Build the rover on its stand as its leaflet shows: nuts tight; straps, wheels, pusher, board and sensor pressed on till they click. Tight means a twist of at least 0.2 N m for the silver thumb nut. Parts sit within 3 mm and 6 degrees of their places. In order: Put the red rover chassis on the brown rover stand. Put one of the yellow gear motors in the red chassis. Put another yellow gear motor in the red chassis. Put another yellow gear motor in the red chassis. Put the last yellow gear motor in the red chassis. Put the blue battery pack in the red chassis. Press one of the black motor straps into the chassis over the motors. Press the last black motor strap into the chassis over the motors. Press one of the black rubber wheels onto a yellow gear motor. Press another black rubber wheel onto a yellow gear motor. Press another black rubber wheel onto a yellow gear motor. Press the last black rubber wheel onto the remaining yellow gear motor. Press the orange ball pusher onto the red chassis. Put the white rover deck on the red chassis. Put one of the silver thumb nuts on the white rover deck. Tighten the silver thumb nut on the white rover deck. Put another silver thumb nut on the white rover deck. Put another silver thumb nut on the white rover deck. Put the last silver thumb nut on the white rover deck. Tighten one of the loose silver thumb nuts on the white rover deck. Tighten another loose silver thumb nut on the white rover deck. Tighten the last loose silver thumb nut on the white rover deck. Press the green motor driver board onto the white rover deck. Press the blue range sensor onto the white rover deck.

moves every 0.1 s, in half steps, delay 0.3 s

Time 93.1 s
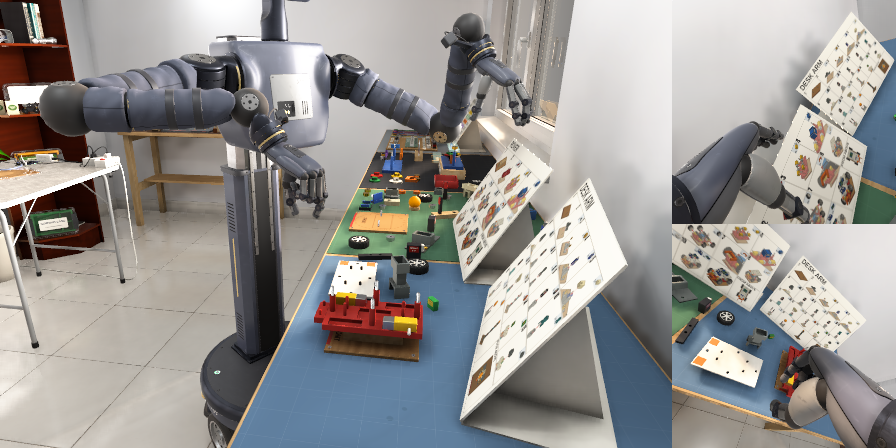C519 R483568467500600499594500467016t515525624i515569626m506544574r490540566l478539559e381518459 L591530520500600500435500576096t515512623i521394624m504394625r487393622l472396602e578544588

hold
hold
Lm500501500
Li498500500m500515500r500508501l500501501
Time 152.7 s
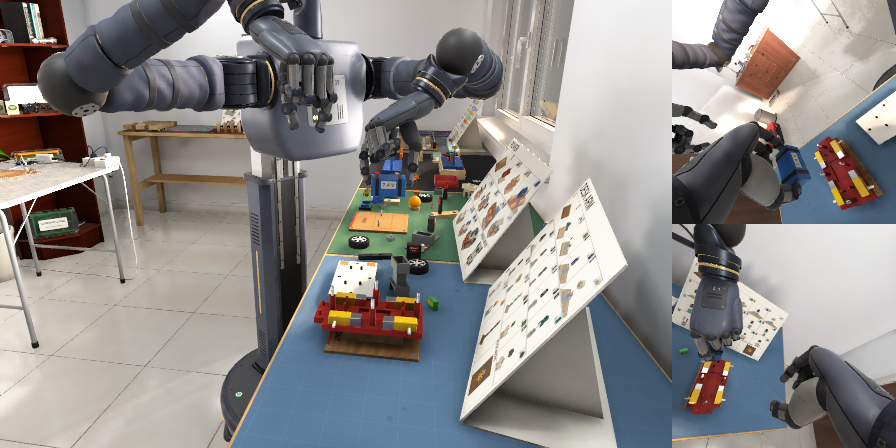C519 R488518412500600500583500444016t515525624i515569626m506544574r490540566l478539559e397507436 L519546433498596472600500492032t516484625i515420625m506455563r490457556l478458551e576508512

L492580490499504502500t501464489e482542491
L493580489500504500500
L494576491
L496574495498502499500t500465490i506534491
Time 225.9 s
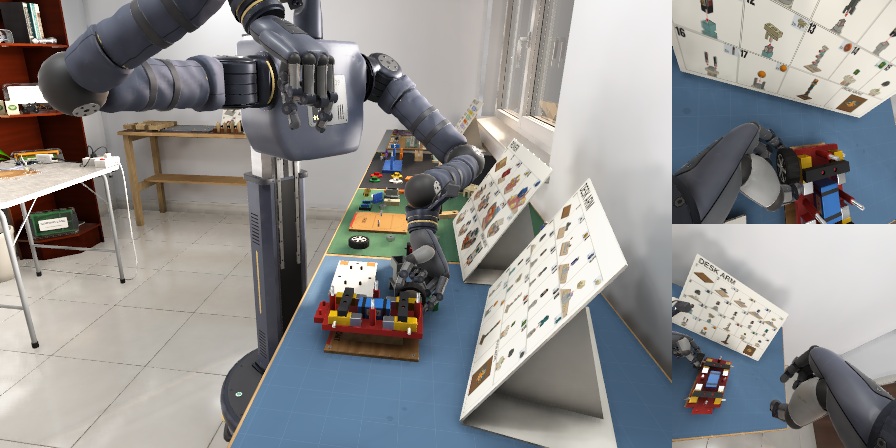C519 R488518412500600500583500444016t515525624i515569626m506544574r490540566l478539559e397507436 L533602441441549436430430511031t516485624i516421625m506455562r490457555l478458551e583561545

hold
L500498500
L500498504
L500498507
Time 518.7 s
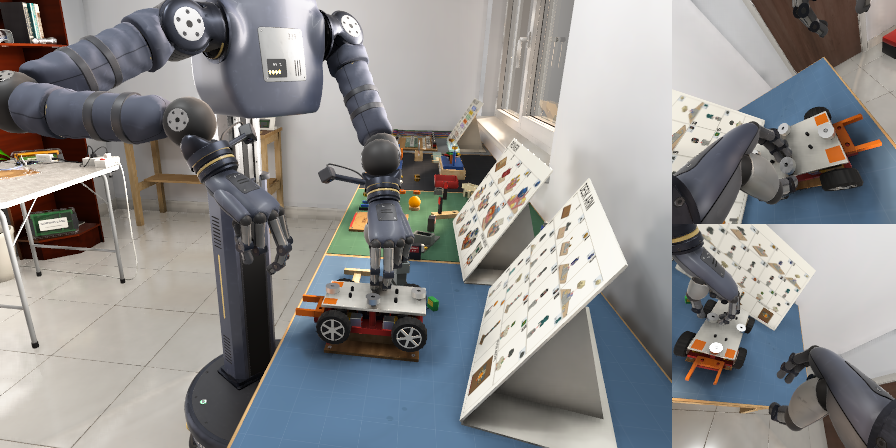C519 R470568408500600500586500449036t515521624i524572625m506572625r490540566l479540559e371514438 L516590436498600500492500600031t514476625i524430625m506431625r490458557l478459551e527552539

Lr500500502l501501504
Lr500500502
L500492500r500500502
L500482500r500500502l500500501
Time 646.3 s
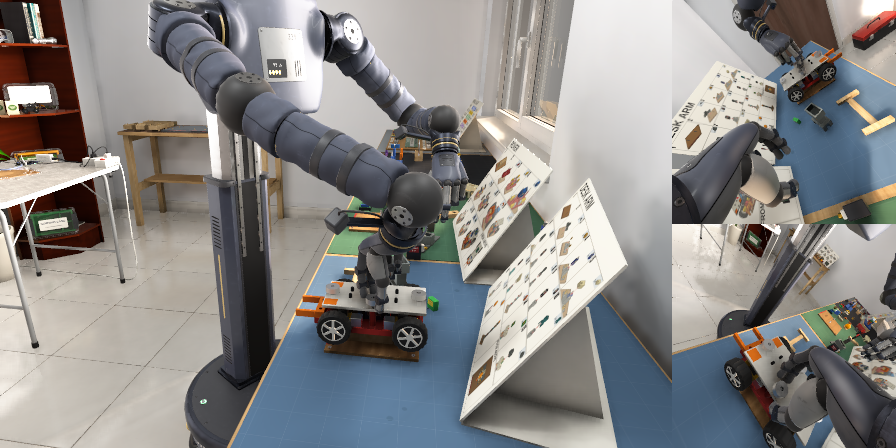C519 R514590418500600500475500597036t515521624i524572625m506572625r490541566l479539559e463515435 L556580498500600500507500600037t514480625i523427625m507427625r490460566l479461559e556539601

R500500500500506500500t502519493i498491497m500492496r500500497l500500498
R500500500500510500500t504531487i498483494m499484493l501500497
R499500502500526500500r500500497l501500497
R499500502500544500500i498484495r500500497
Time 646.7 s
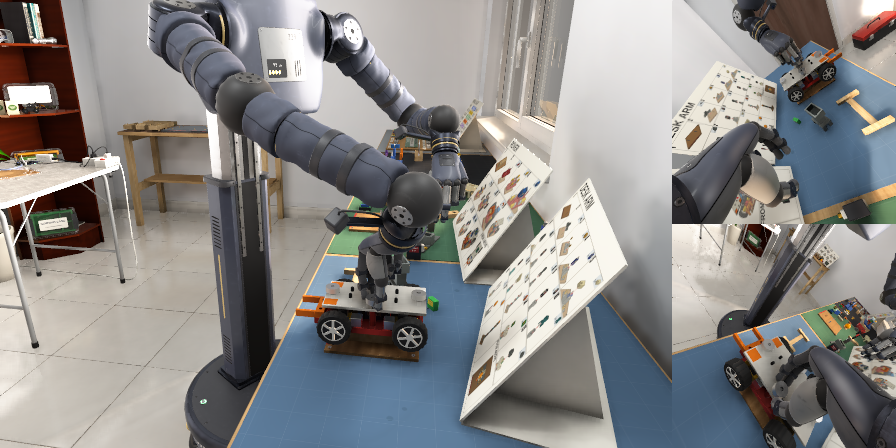C519 R514590418500600500476500597020t515531624i523566625m506566625r490541565l479539559e463515435 L556580498500600500507500600037t514480625i523427625m507427625r490460566l479461559e556539601

R499500502500566500500t503527489m500488495l500500498
R497500501500586500500t503526490i498485496m500489496r500500497l500500498e392510457
R497500501498596499500t503524490i497486495m500490496l500500498
R497500501498598499500t503522492i497488496m500491497r500500497l500501498
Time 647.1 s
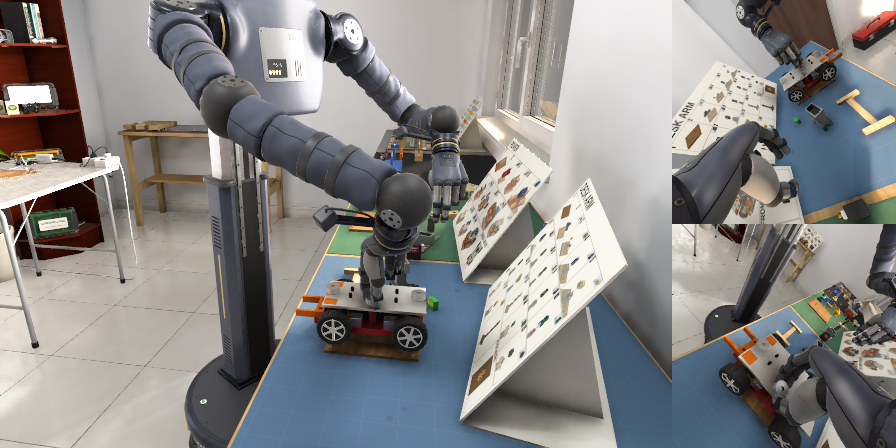C519 R513590418500600500495500600016t515533623i524564625m505563624r490540562l479539555e456516431 L556580498500600500507500600037t514480625i523427625m507427625r490460566l479461559e556539601

R499500502501596498500t504519493i497489496m500492497l500501498e397498481
R500500500501594498500t504517494i498490497r499501498
R500502500501586498500t503516494m501493497l500501499
R500502500499572497500t503516495i499490497m501494498
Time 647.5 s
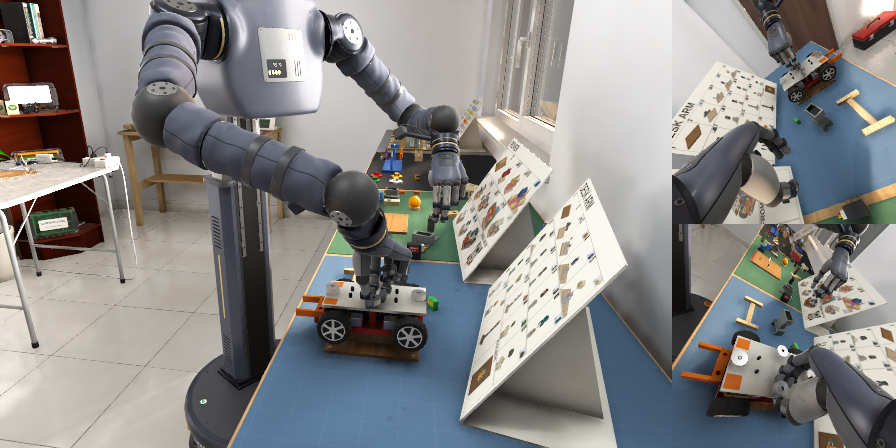C519 R513590419499600499560501580016t514533623i524564625m505564624r491540559l479540553e432518424 L556580498500600500507500600037t514480625i523427625m507427625r490460566l479461559e556539601

R500502500500562500500t502516495r500501499l500501499
R500502500500560500500t502518494i498490497m500493498
R499502502500560500500
R501502503500560500500t503517494r500502499
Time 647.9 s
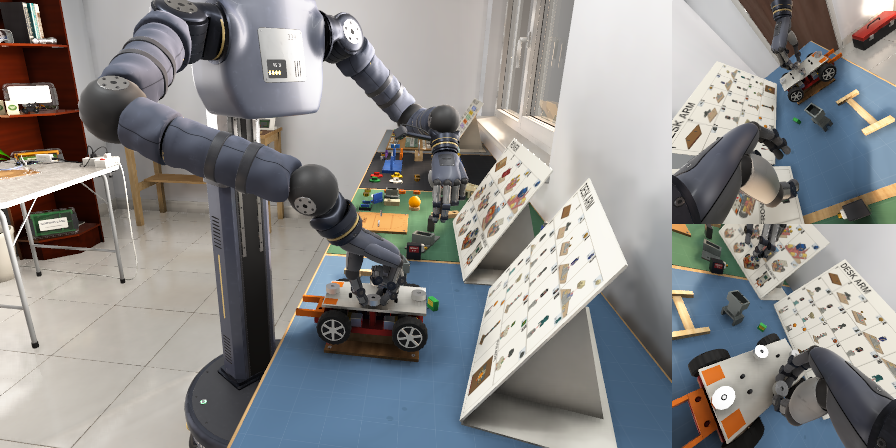C519 R513590419500600500596500529016t515532623i524564625m506564624r490541557l478541551e417515421 L556580498500600500507500600037t514480625i523427625m507427625r490460566l479461559e556540601

R502502501500562500500
R502502501500572500500
R502502501500586500500
R503502499500594500500
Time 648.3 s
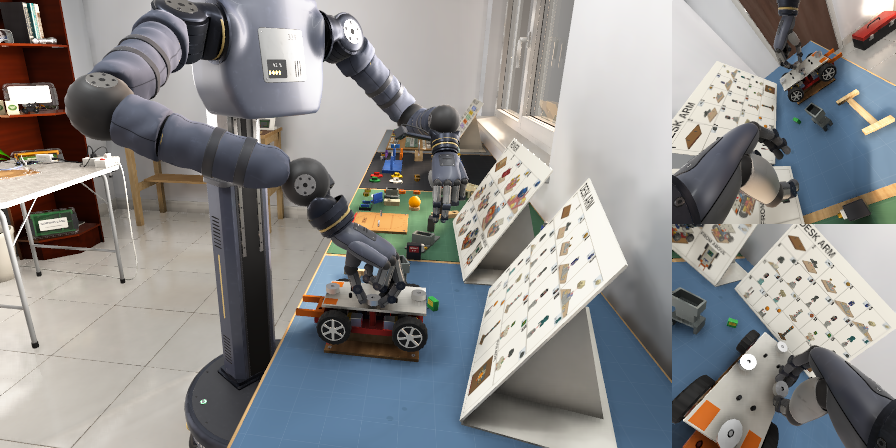C519 R513590419500600500599500485016t513532623i524564625m507564625r490542556l478542551e413515422 L556580498500600500507500600037t514480625i523427625m507427625r490460566l479461559e556540601

R503502499499598502500
R503502499499600502500t505518494
R503502499499602502500
R503502499501602503500e587536542
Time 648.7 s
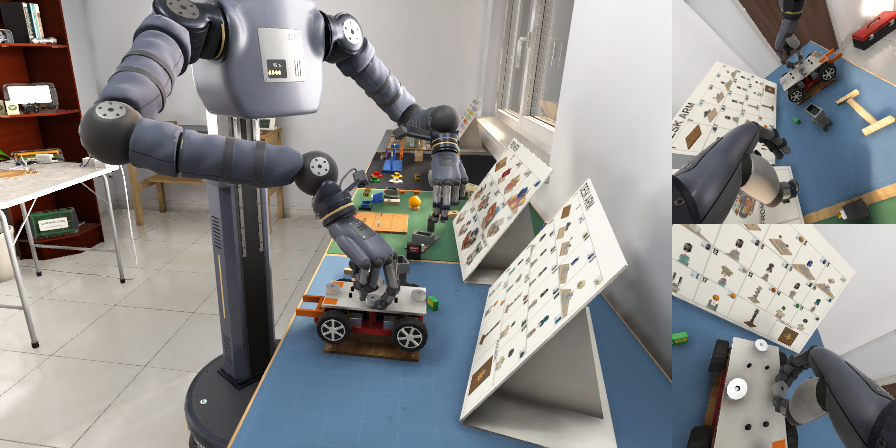C519 R513590419501600501573500431017t514532623i524563625m506564625r490543556l478542551e416526427 L556580498500600500507500600037t514480625i523427625m507427625r490460566l479461559e556540601

R503502499501600503500
R503502499501600503500
R503502499501600503500e591514547
R502502501501570503500
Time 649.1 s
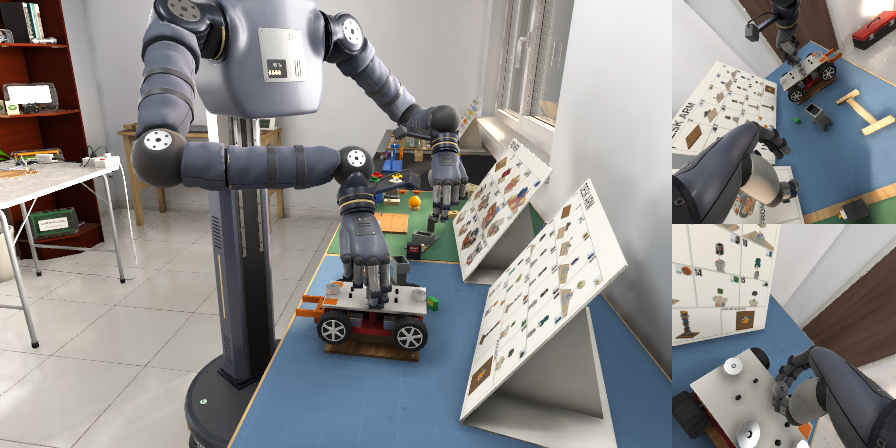C519 R513590419501600500506500400017t514532624i524563625m506564625r490543556l478542551e431536435 L556580498500600500507500600037t514480625i523427625m507427625r490460566l479461559e556539601

R501502503501530503500
hold
hold
R500502500
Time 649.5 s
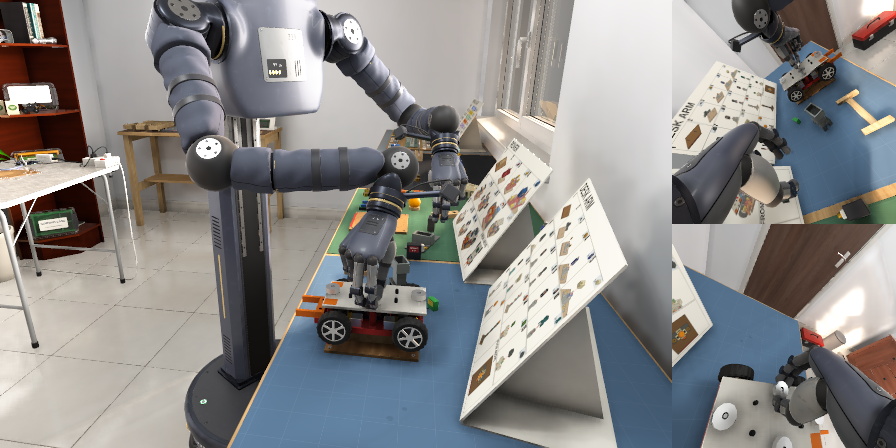C519 R514590419501600500441500419016t514532623i524563625m506564625r490543556l478542551e448540444 L556580498500600500507500600037t514480625i523427625m507427625r490460566l479461559e556539601

hold
hold
hold
Rt502509498i499495499m500497499
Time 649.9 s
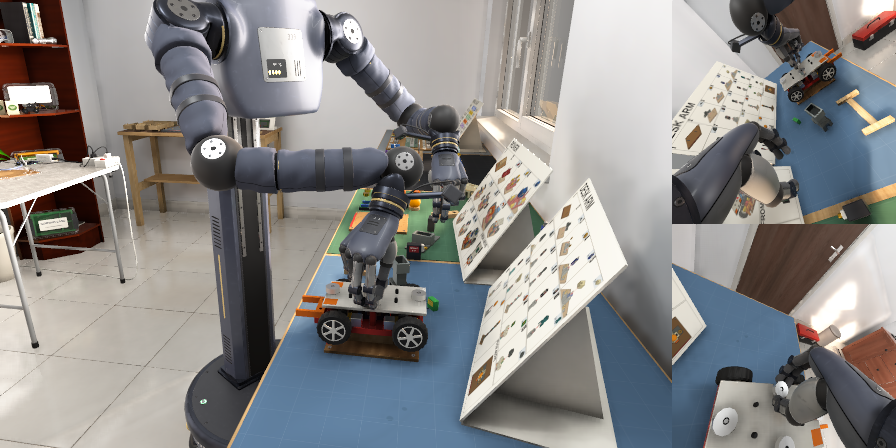C519 R514590419500600500441500420017t515532624i524563625m506564625r490543556l478542551e448540444 L556580498500600500507500600037t514480625i523427625m507427625r490460566l479461559e556539601

R500500500500498500500t500501500i500499500m500500501
R500498500500490500500t500499500i500501500m500502500
R500498500500478500500t500498500i500503500m500503500
R500498500500448500500t500496500i500504500m500504500
R498498499500416500500t500492500i500507500m500507500r500499502l500499501
R496500500500400500500m500506500r500496504l501498505e413476451
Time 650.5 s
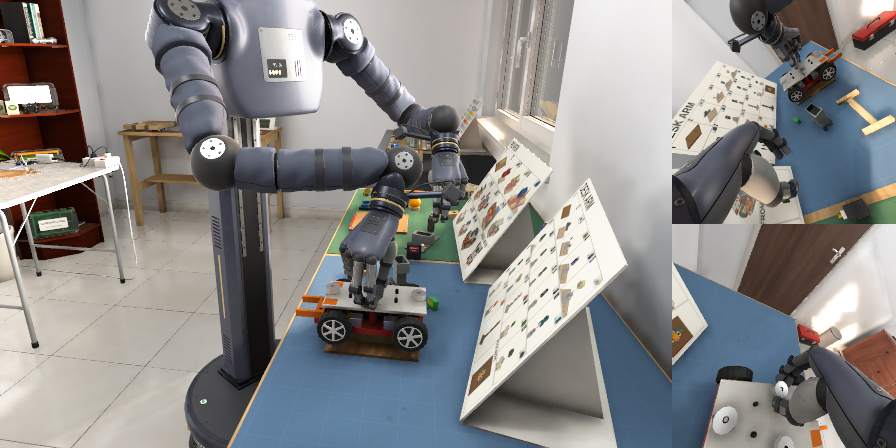C519 R514590419500600500443500418019t514531624i524565625m506565626r490543556l478542551e448540444 L556580498500600500507500600037t514480625i523427625m507427625r490460566l479461559e556539601

R496500500501398498500t501495500m500504500r500499505l500499504
R497500501503398499500t501497500m500501500r500499503l500499503
R499500502502398501500r500501504l500499504e422454459
R500498500501398498500l501499504
